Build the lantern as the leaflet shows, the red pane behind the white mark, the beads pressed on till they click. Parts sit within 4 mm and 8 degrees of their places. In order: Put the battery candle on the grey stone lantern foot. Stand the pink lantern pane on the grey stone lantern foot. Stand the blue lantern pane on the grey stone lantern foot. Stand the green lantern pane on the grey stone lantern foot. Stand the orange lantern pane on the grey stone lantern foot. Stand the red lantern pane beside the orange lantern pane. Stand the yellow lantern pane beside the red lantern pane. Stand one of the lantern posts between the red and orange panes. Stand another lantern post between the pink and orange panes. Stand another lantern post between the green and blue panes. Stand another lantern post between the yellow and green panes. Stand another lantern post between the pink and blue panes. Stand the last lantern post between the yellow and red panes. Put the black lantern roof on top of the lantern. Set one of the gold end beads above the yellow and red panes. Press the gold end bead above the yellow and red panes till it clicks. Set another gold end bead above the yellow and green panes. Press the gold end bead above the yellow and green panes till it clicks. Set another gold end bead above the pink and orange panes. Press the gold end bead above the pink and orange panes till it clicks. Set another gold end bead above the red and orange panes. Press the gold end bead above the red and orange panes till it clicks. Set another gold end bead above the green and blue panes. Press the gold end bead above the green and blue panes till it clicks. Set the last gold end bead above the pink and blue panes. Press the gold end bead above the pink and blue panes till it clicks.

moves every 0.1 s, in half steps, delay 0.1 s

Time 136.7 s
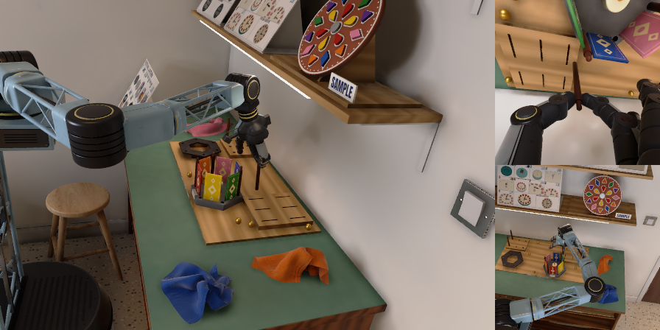C526 R525640551531592522456494590001t500487675i530599675m500511677r470597676e426587450

R438488406496508503500t500515493
R425494431496508503500t500513494
R419500463496508503500t500497502i500525482m500505503r500528481
R443504491t500501502m500501503e471500475
Re493504495
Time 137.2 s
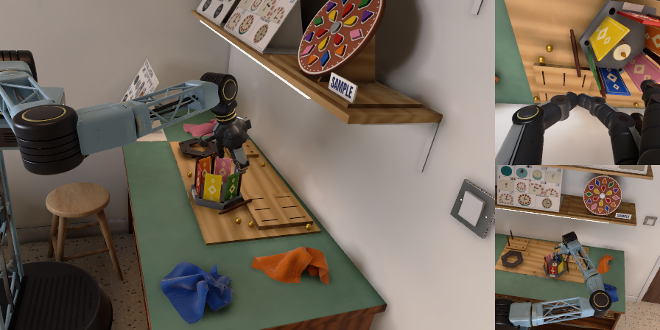C526 R509639536532593518461495592000t500488675i530611668m500509676r470611668e412585437

Rt500503501m500497501
Rt500506497i500501500m500491496r500501499
Rt500506498i500492506m500492497r500492507
R500500500t500504498i500493506m500494498
R500500500i500493505m500495498
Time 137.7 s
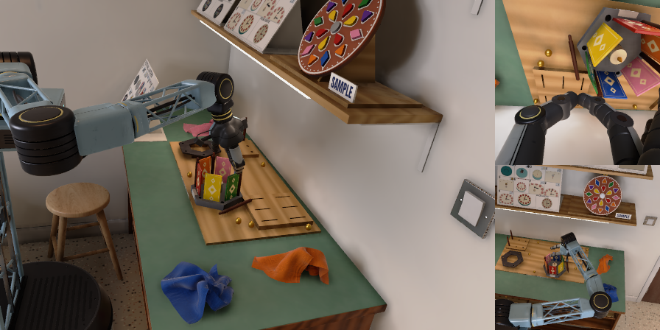C526 R508639536531593518461495592000t500490676i530618662m500509678r470619662e411585437

R500496500500498500500t500501499i500499501m500498499r500499501
R500492500500494500500t500494499i500504497m500506499r500504497
R500492498498482502500t500487500i500508494m500512500r500505495
R497496496498468502500t500487500i500507494m500513500r500505496
R499502494497454505500r500505496
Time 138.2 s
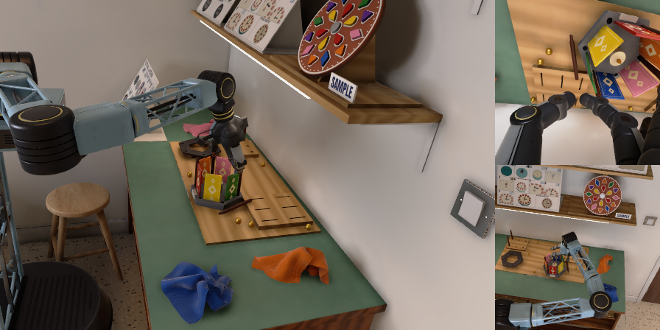C526 R508637536528594521451496587014t500480676i530624658m500518678r470618663e411585436

R498508492495444505500m500504500e507520503
R498508492495440505500r500505496
R498510492495440503500i500503497
R500510492495440503500i500503497
R501512494493440504500e522508516
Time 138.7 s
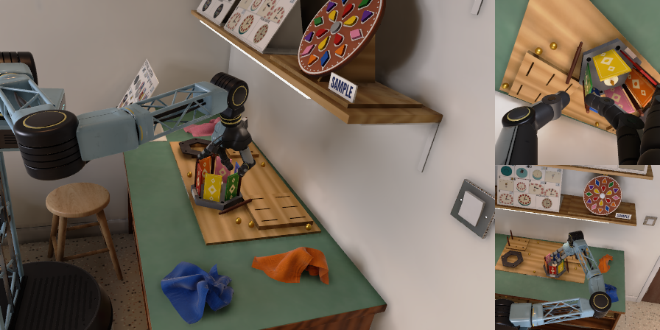C526 R507639534514595527417497556023t500476676i530620661m500522678r470623658e412588437

R503514493492440502500i500503497r500502498e527510521
R502516491492440502500i500503497e524512520
R505516493492440500500i500503497
R507520494492440500500i500503497r500503497
R512516500491440498500i500503497
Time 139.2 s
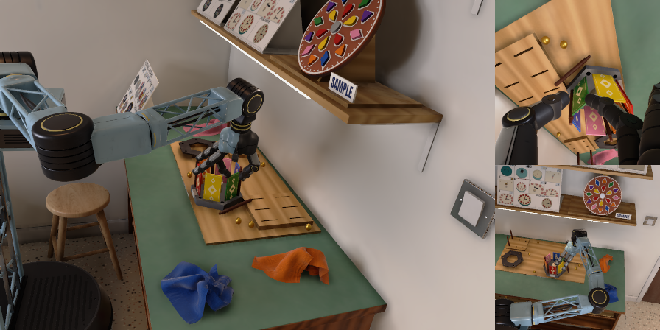C526 R507643532499597524400498506023t500475676i530617663m500522678r470622659e418590442

R513518502491440498500e536502527
R516518507491440498500i500505496e538502535
R518518511493440497500e535498534
R519518514493440497500e533498534
R518516517493442495500i500505496e531498533
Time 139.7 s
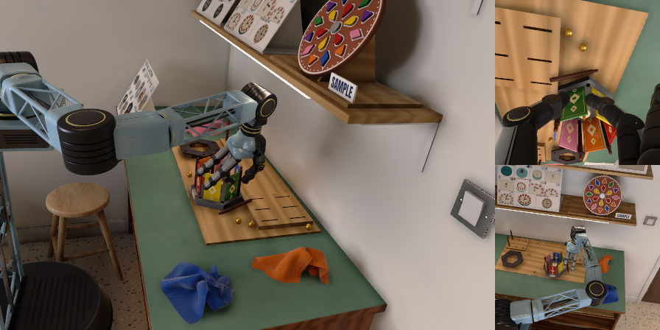C526 R511648533491598515411499455023t500475676i530620662m500522678r470622659e427590450

R518514519493442495500i500505496e531496534
R518520521494440493500
R520516520496440493500
R518520521496440493500
R520520520496440493500
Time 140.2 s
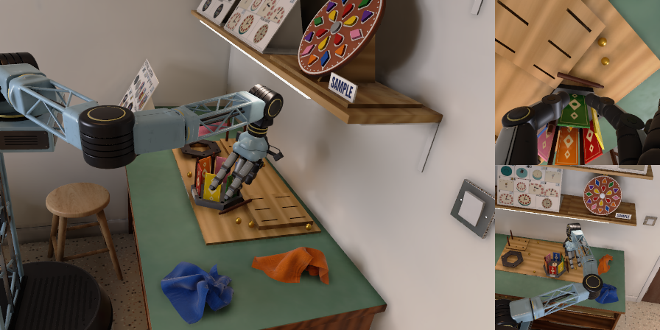C526 R516652538490599505446499416023t500475676i530624657m500522678r470622659e434590458

R521520522498440492500e519506525
R520518520498442492500e514512520
R518520521501444494500
R516520519501450494500
R513516516501460494500
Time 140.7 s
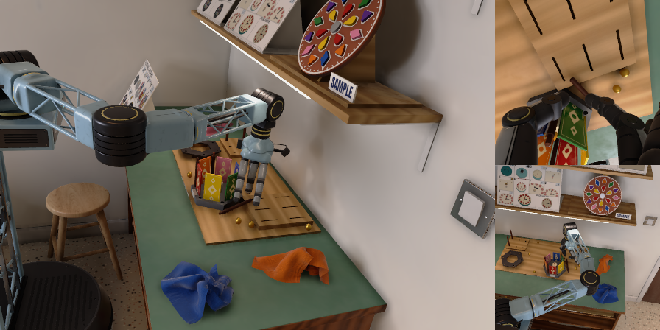C526 R522658543495600500499500400023t500475676i530625657m500522678r470622659e439591465

R508514511501474496500
R503512505500486498500
R502510502500494498500
hold
hold
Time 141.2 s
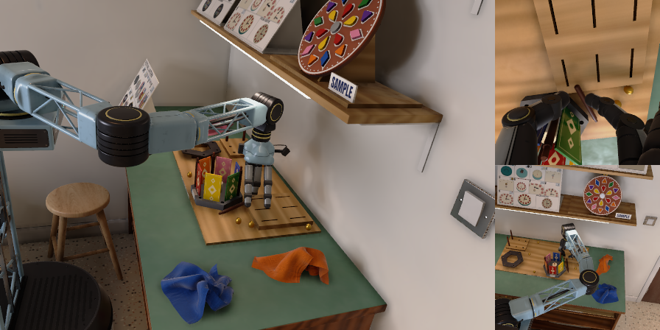C526 R523661545497600500512500401023t500475676i530625657m500522678r470622659e440592466

hold
R498500498
R495504497500502502500
R493506495500504502500
R495508495500504502500
R493508495498504502500
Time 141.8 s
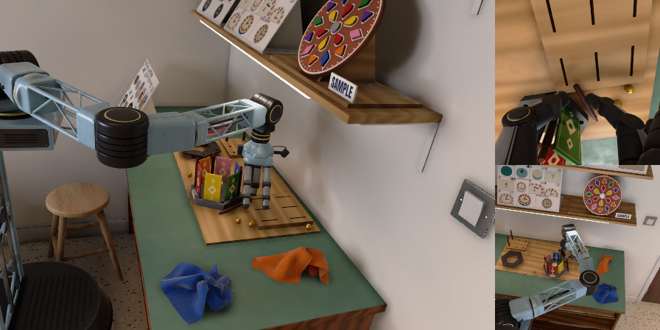C526 R522662544497600500510500401023t500475676i530625657m500522678r470622659e440592465

R493508493499504504500
R495510495501504504500
R495510495500504502500
R495510497500504502500e500514500
R495510497
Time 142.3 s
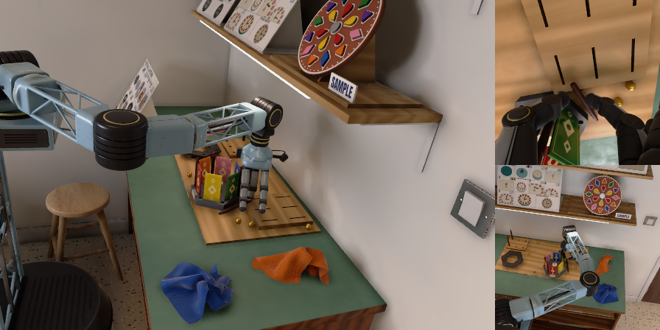C526 R520664543494600500507500400023t500475676i530625657m500522678r470622659e439594465

R495510495500502502500
R497510496
R498510498498502500500
R500512500
R500512500
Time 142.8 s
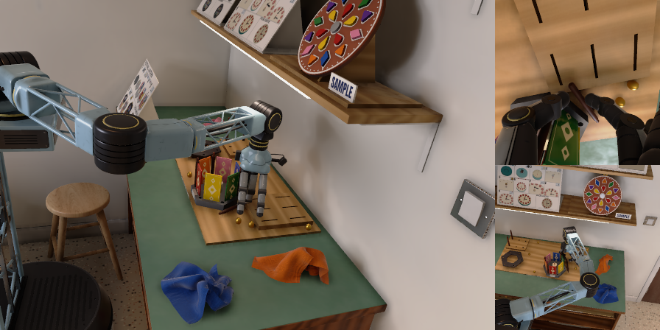C526 R520667542493600500505500400023t500475676i530625657m500522678r470622659e439596464

R500512500
R500512500
R502508498
R505502493
R506500491
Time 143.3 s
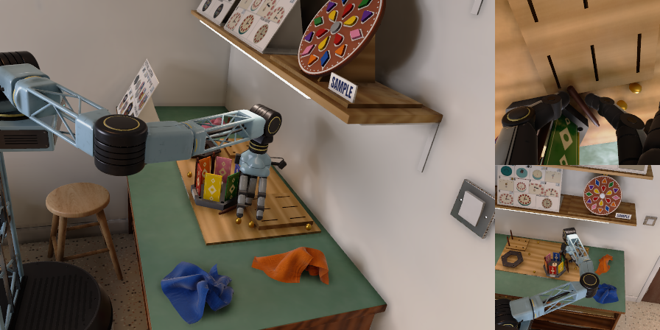C526 R520670541493600499505500400023t500475676i530625657m500522678r470622659e439597464

R506500491
R506500491
R508500490
R508498490
R508500490
